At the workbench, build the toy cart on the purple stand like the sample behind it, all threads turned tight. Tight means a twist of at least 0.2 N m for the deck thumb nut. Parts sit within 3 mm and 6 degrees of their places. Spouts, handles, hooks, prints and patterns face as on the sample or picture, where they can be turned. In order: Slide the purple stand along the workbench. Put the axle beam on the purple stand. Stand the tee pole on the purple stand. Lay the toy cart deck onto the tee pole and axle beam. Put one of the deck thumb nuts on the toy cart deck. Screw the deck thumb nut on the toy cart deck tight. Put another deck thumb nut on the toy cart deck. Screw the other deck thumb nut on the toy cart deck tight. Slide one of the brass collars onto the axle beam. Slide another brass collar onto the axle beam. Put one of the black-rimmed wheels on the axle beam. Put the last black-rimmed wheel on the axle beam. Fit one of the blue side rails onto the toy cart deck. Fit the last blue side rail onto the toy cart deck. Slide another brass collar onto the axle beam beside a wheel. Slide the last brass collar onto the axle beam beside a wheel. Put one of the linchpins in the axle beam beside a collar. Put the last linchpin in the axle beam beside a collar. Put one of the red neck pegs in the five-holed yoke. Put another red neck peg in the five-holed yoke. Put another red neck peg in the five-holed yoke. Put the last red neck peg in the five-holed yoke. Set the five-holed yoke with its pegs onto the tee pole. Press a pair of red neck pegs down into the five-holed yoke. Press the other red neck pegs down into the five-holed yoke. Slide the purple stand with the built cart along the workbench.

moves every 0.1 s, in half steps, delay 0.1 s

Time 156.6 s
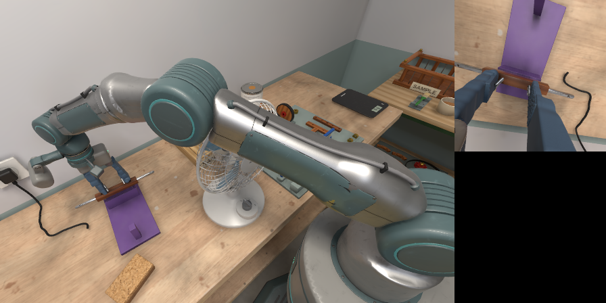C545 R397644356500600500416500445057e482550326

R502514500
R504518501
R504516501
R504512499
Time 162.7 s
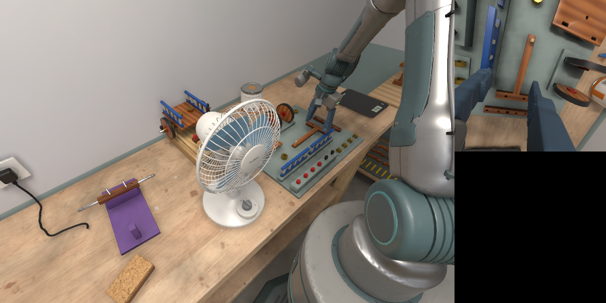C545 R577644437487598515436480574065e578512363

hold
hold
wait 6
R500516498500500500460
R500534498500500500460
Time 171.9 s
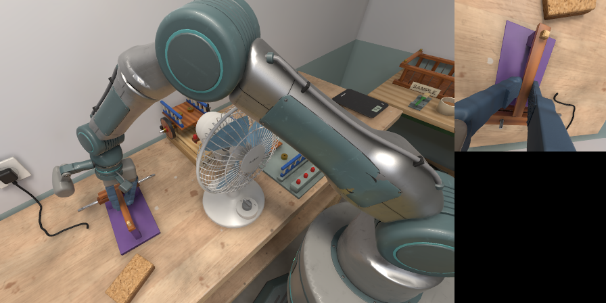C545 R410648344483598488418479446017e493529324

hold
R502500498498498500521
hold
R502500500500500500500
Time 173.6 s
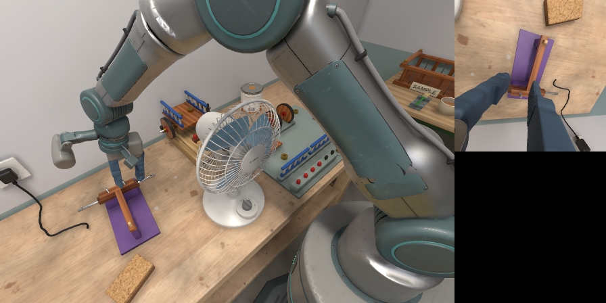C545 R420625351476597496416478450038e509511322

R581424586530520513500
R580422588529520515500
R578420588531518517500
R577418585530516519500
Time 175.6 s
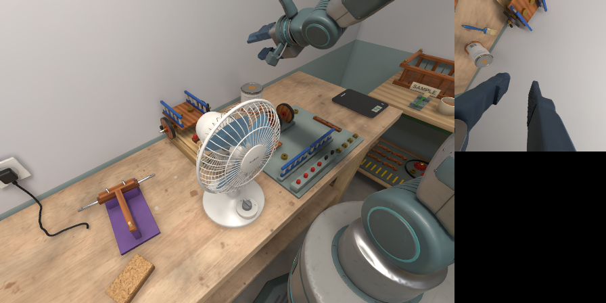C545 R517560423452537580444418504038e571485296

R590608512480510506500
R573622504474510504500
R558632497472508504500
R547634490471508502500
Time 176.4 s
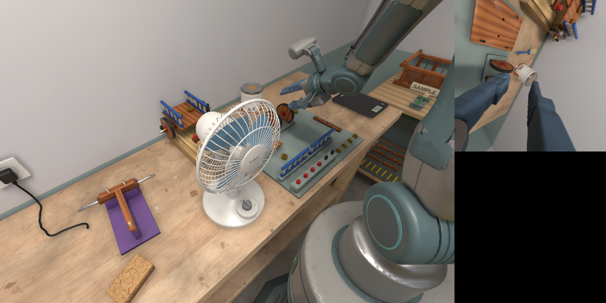C545 R544608424458559569451421537038e571491328

R505626468471502500500
R501610469473500500500
R498588473480500499500
R497570477484498498500
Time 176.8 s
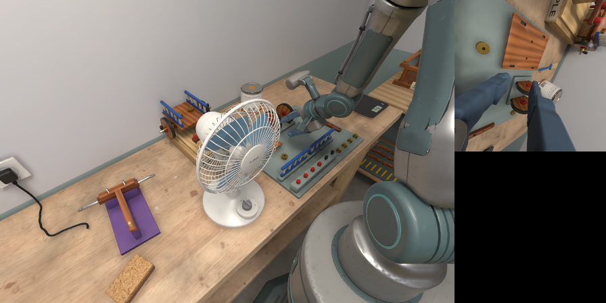C545 R546632420459571558451430552038e572500347

R496550483490498500500
R495532493
R493520503498500500500
R490518508
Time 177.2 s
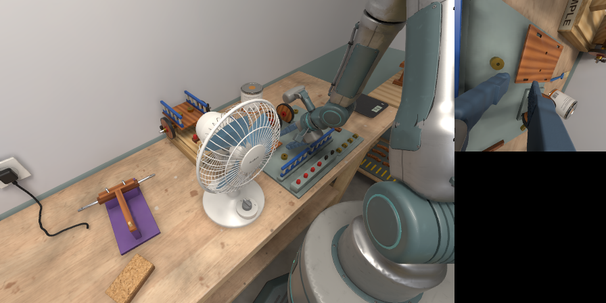C545 R545645416458576550451435558038e572506356

R492514506
R498508502
R500502498
hold
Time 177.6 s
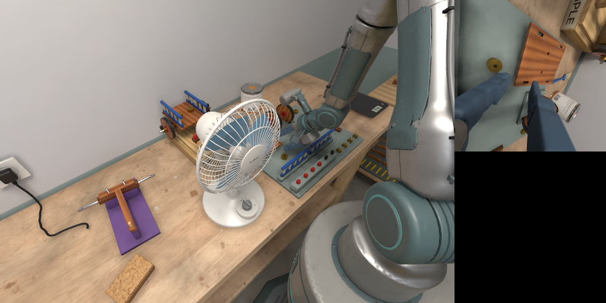C545 R543648417459577549451436559038e571508359

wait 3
R499502496
hold
hold
R500500498
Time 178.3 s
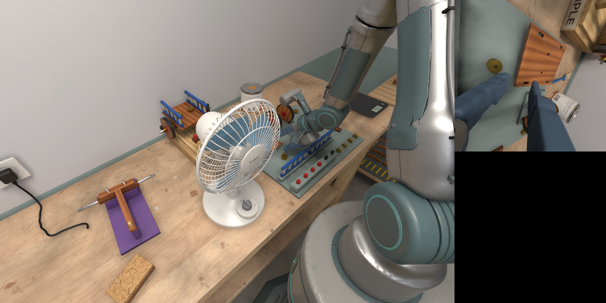C545 R543648417459577549451436559038e571508359

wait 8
R493510505
R487522511
R481532518
R481532520
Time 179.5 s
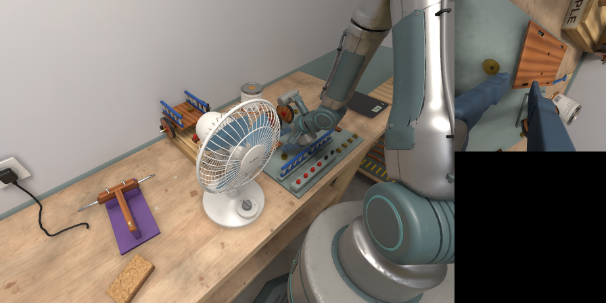C545 R542651419459577549451436559038e570510361

R483528519
R487520513
R490512510502502500500
R492504506
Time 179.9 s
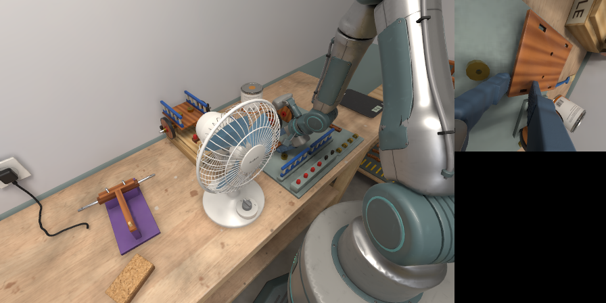C545 R538656423459577549451436559038e567515366

R495488503505500505500
R500474500510500509500
R500464498516500512500
R498460498515500514500
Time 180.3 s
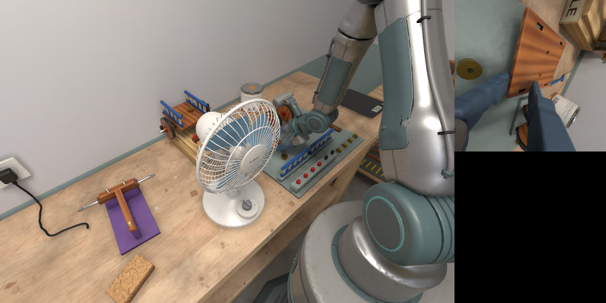C545 R537653424456572553454431556038e567515366

R498456502515500514500
R495452505515498514500
R487450511511496513500
R482450516502494509500
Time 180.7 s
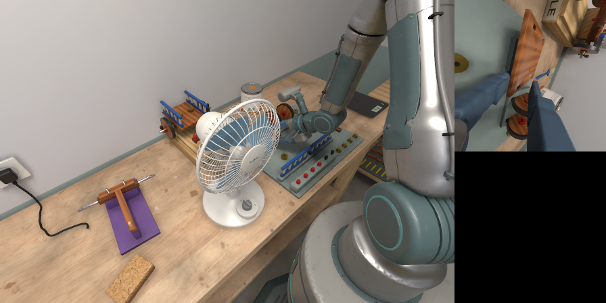C545 R537645425450563559459422548038e570513364

R477454521492488508500
R475460527482484508500
R475472529473478508500
R475484529469474509500
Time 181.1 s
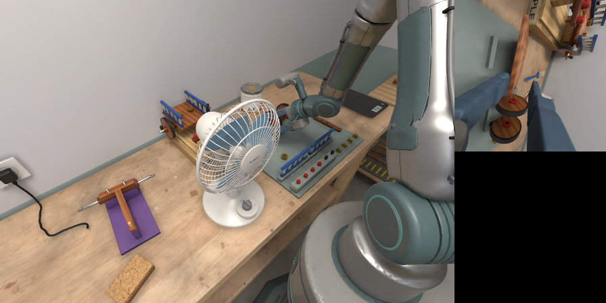C545 R532634430441563550461423550038e571508359

R479502522471476510500
R484512515477480509500
R490512506486488507500
hold
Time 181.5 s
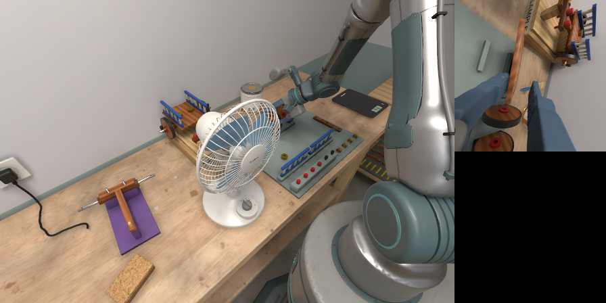C545 R527634435431567528456431557038e572513364

R499500496
hold
hold
hold
R500500498500500500462
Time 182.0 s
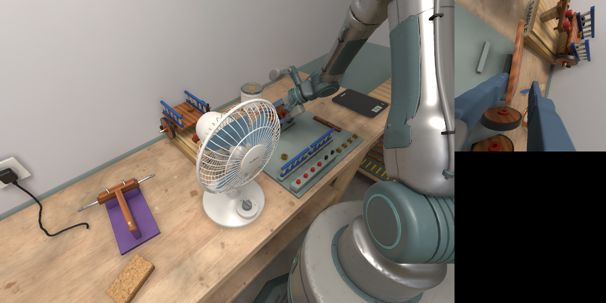C545 R527635435430566526457431558038e572514365

hold
hold
hold
hold
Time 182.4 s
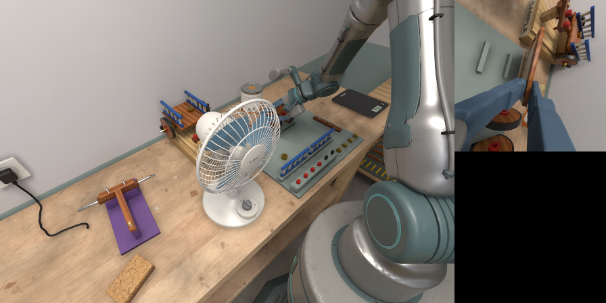C545 R527635435430566526457431558008e572514365

hold
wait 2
R501484496502500500500
R500462498505502503500
R502430502516508510500
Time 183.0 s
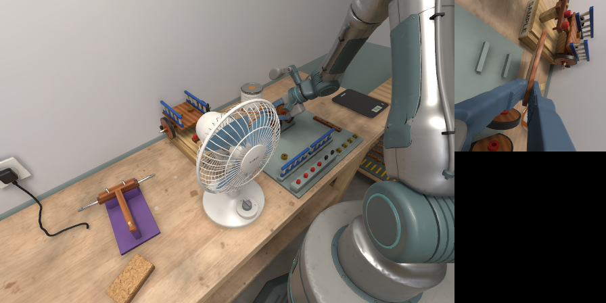C545 R527633435430566527457431558007e572513364

R501406506527512518500
R501386506534516522500
R499374506538518523500
R493364505542520524500
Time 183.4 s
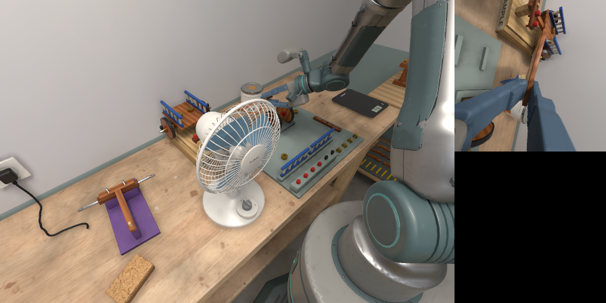C545 R528616436426553542469418549007e573505354

R489356502544520522500
R477358493541516520500
R464362479537512517500
R446374465530508513500
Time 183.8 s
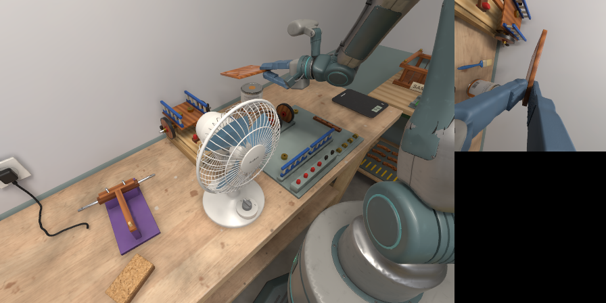C545 R524584436428524565489403523007e572495338

R433384452524504512500
R421398443519500508500
R412408437515496507500
R407418432509494506500
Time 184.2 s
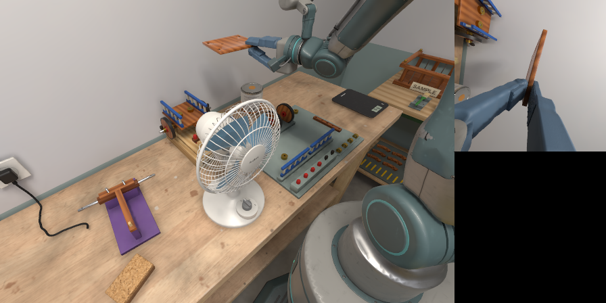C545 R510561427429508570496400507007e568489319

R404428427507494506500
R401438422505494503500
R396446419505494503500
R394456416505494503500
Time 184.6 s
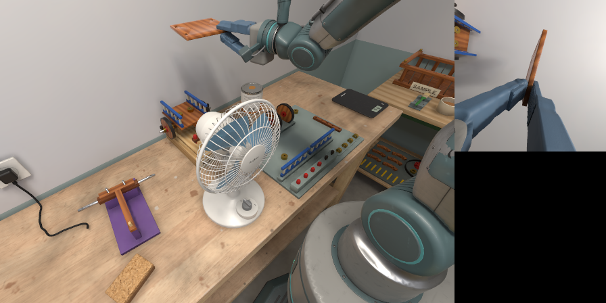C545 R490546412427503568498400503007e568486303

R393466414504492501500
R393476414504492501500
R391482411
R391494411502494502500
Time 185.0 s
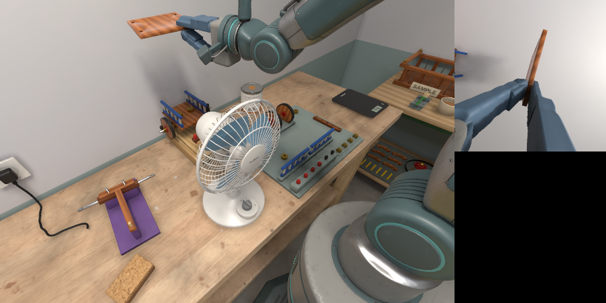C545 R470540397425501566499400500007e570485296

R391502409500492500500
R391510409500492500500
R391516411502492500500
R393530414
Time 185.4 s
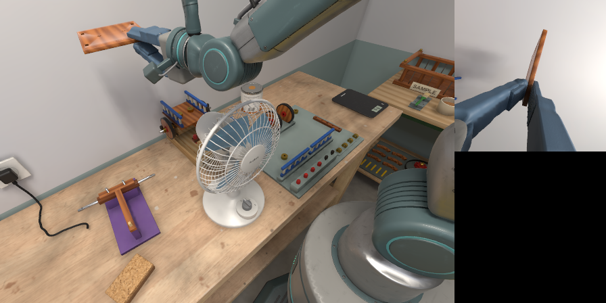C545 R445540376422501563499400500007e565486298

R398544417500494502500
R403562420
R412576427502496500500
R424596437
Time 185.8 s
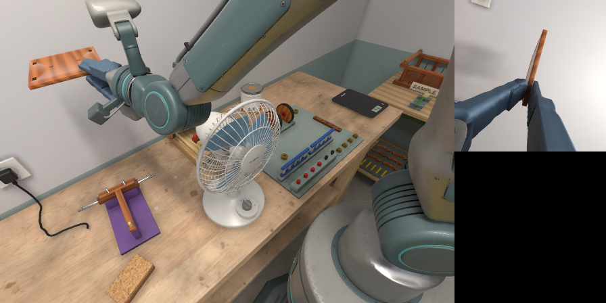C545 R424550359421500561500400501007e548488301

R436608446
R448618457
R459620466
R472622477
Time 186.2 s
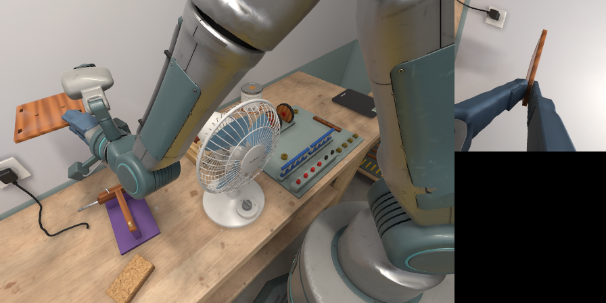C545 R411572349420500560500400499007e524497302

R485622486
R498620498
R509616506
R517610514
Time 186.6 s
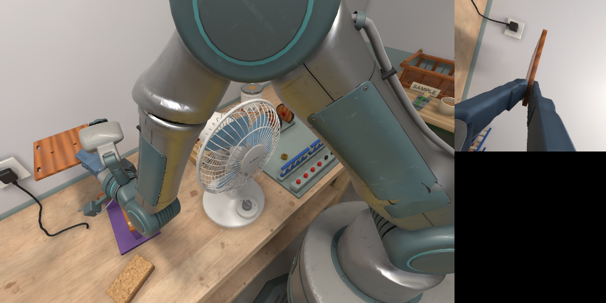C545 R408597347420500560500400499007e504511302

R521602517
R522592519
R524582520
R526574522
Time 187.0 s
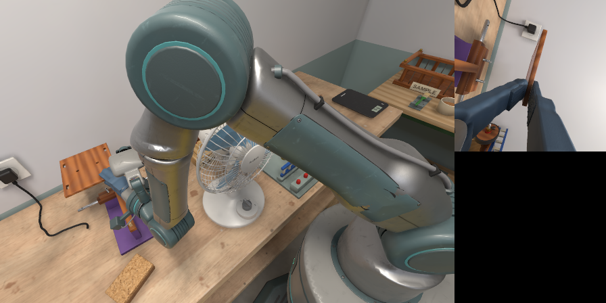C545 R411617350420500560500400499007e491526307

R526568522
R522562519
R519556517
R512542509
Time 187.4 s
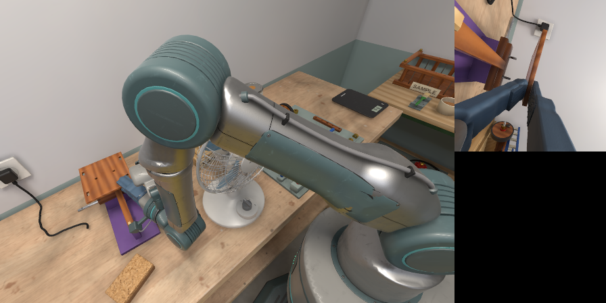C545 R416631354420500560500400499007e484537312

R507530504
R502516498
hold
R502500500
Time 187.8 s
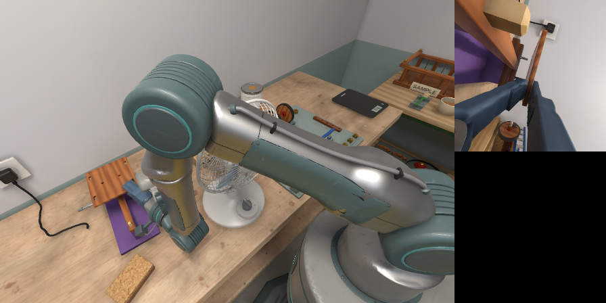C545 R417637355420500560500400499007e481544314

hold
hold
hold
R504498501
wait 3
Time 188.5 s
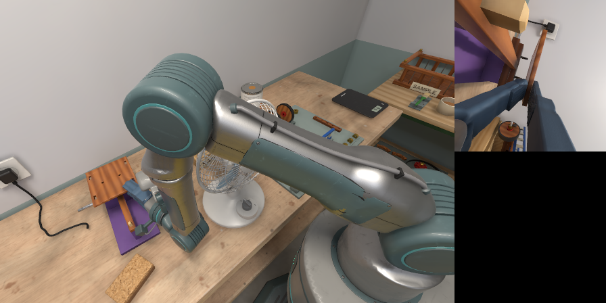C545 R417636355420500560500400500007e481543314

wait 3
R505506497500500502500
R508510494500498502500
R508510492502498502500
R506508493
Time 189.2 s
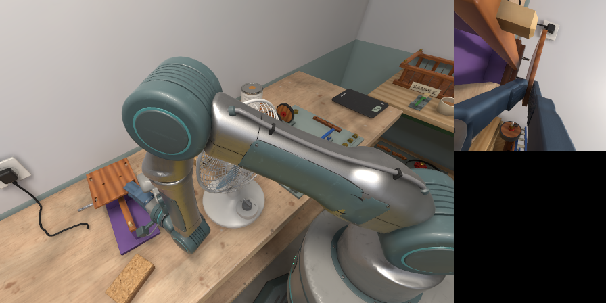C545 R417638355419500559500400500007e481544314

R505506495
hold
hold
hold
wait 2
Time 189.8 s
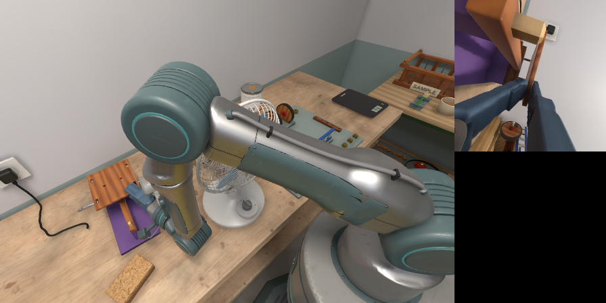C545 R418638354419499559501400499007e480546314

hold
R500504498
R500510498
R502514498
R502512500
R502514500
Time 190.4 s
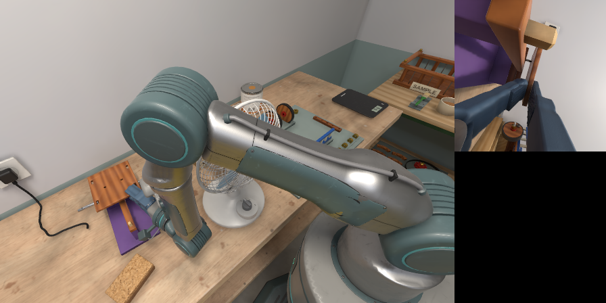C545 R418640354419499559501400499007e479548313

R502516500
R504518499
R502514498
R502508498
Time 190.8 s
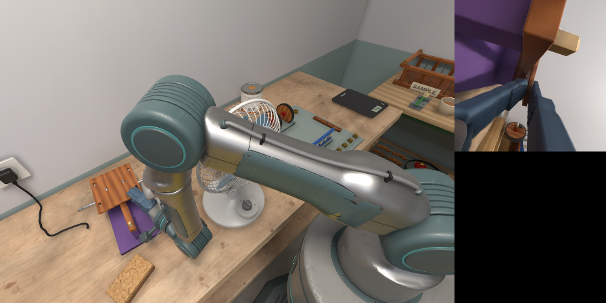C545 R418643354419499559501400499007e478551314

R502504500
hold
hold
R502502500500500500524
hold
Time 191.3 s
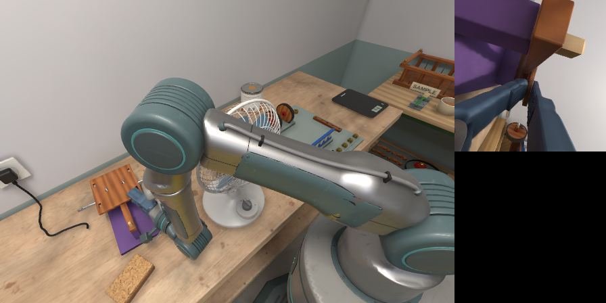C545 R418644354419499559501400499007e478552314

hold
hold
R504500499
R507496497
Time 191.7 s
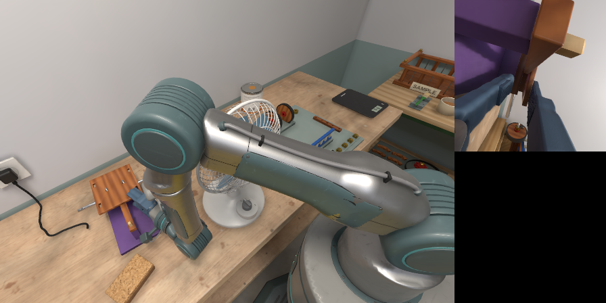C545 R418644354419499559501400499031e478552314

R517496489
R529496480
R538494470
R537482463
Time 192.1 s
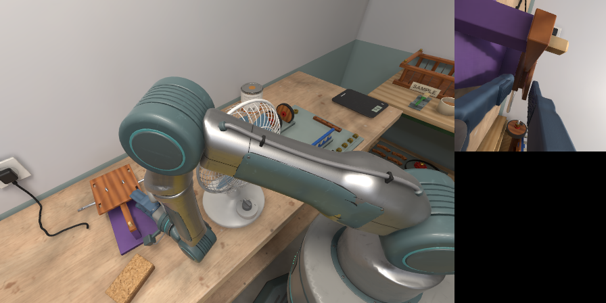C545 R422643351419499559501400499031e478551313

R525460463
R504436466
R485416468
R474402469
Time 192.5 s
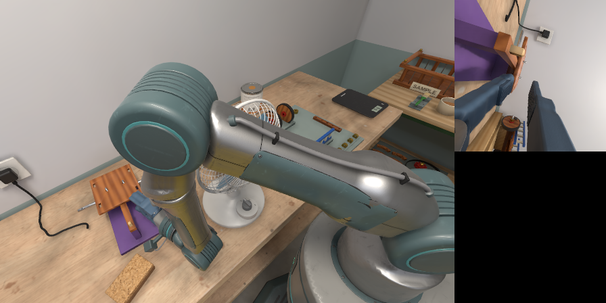C545 R425634344419499559501400499031e480543306

R471392473
R473386475
R483378484501500506500
R500368498501502515500
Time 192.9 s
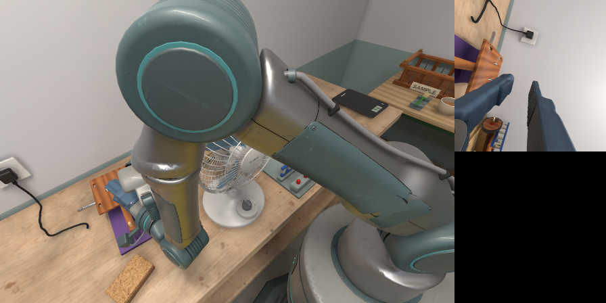C545 R419615339419499559501400499031e492524299

R517364516501504521500
R528364529503506523500
R536370539504506519500
R544376549505508513500
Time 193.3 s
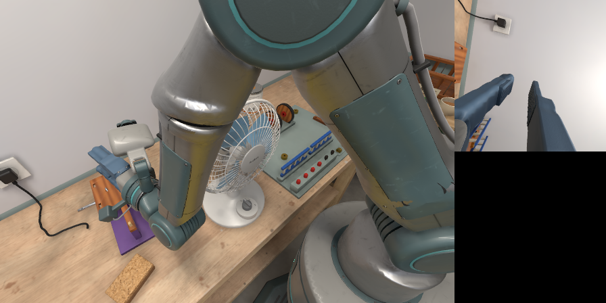C545 R422584342422488561514401498031e508507299

R554386560507512506500
R560398569509514498500
R566412581509514490500
R572424590511514480500
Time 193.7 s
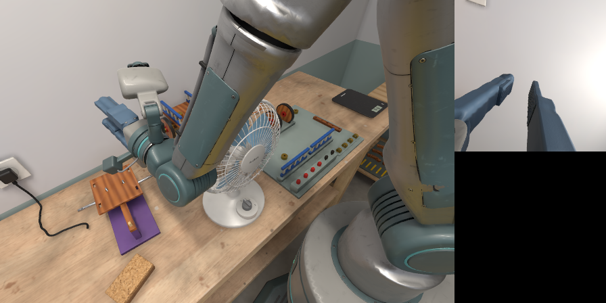C545 R433561355427483566515401492031e529495302

R578440598511516472500
R584456601512518464500
R585474604512518458500
R589488604509516453500
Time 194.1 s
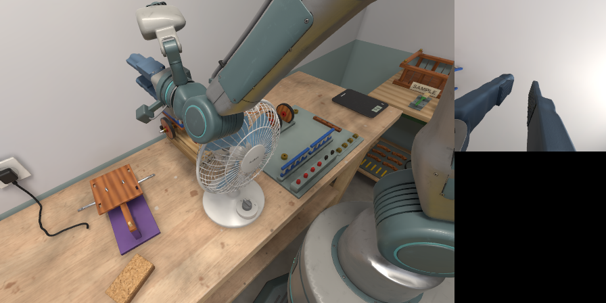C545 R448549375432493573492402483031e551488302

R593504603508514448500
R596518602506512446500
R597532596503510443500
R600544591499508440500
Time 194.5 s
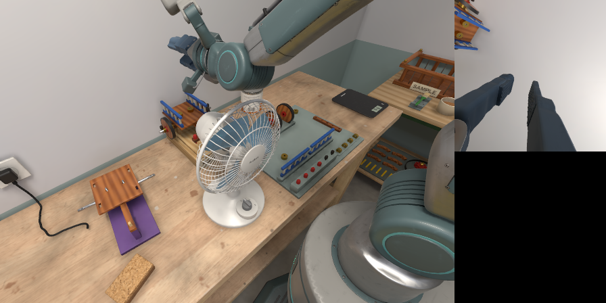C545 R467550397440512579456412480031e564486300

R604554583495504439500
R603564577491502441500
R606574567486500444500
R606582557481498447500
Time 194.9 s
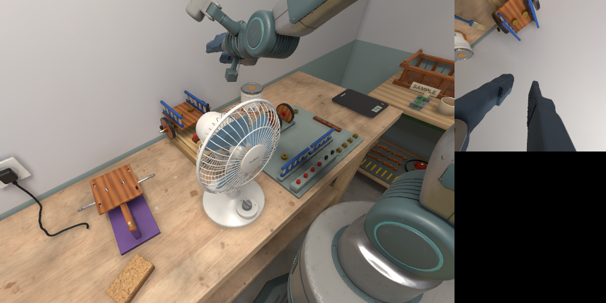C545 R485560412450534580427434483031e567486299

R606590547476494451500
R605598536471492454500
R607604527467490457500
R604610513464486461500
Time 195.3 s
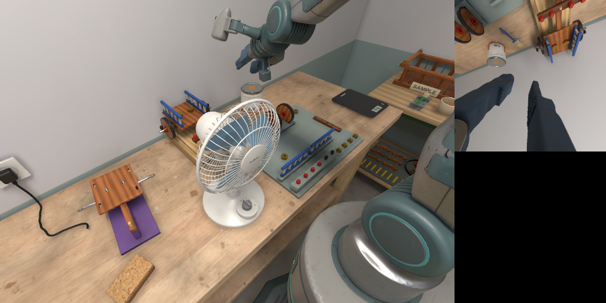C545 R508579422466564568407465487031e565486306

R600616502462484467500
R590620492462482471500
R583622480461482475500
R572624471462484479500
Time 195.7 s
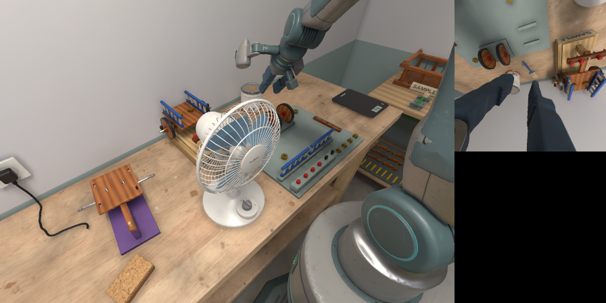C545 R527602423476586545403483482031e563489320

R563626465462488485500
R552628463464494488500
R542626460465498490500
R533624456469502493500
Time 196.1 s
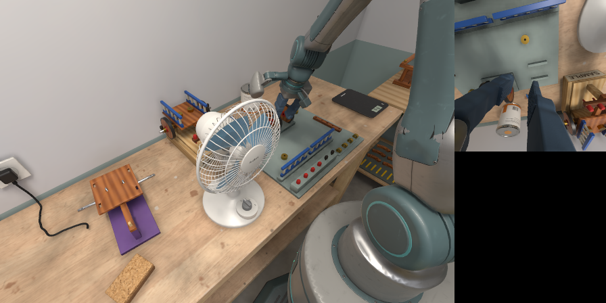C545 R539628417483597519403487478031e563496338

R524612456474504496500
R516594458478502497500
R510570465484502496500
R505550477490500498500
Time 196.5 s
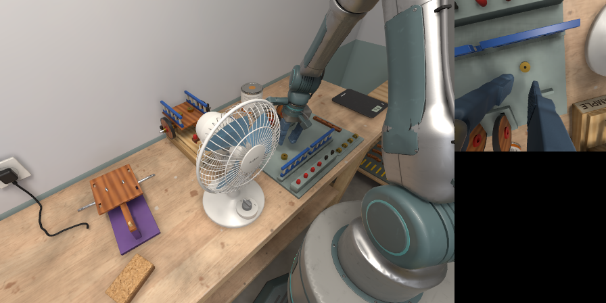C545 R544648409486599502403487482031e561506355

R501536486496500499500
R501528494
R501520496
R500510498
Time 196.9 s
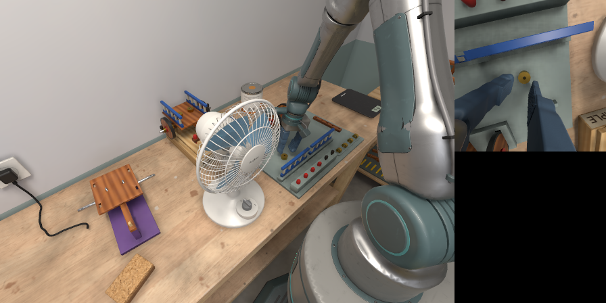C545 R544657406487599498402487483031e560511361

hold
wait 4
R499502496
hold
hold
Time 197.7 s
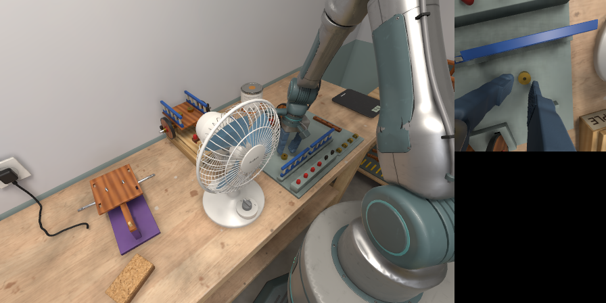C545 R544658406487599498402487483031e560512362

R500500498
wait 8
R498514498
R498526498
R498532498
